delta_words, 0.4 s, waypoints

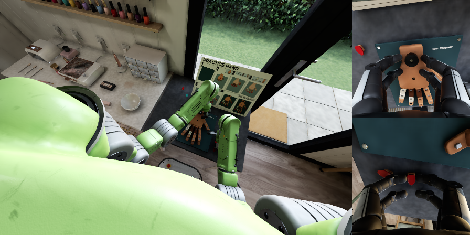R 277 755 189, 12 99 -12, 23 9 97, 15, tips 19 -15 130, 18 16 130, -18 16 131, -18 -17 130. L 161 713 384, -1 100 0, 87 0 -49, 38, tips 18 27 147, 18 -27 146, -18 -27 147, -18 27 146. Base. Camera 760, 0 90 44, 100 0 0

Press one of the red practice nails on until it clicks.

R right 0 tipaway 0 open 1t500498500i500499500m500492500r500507501 L right 0 ccw 1 open 1t500501500i500500500m500500499r500500500 B500500500
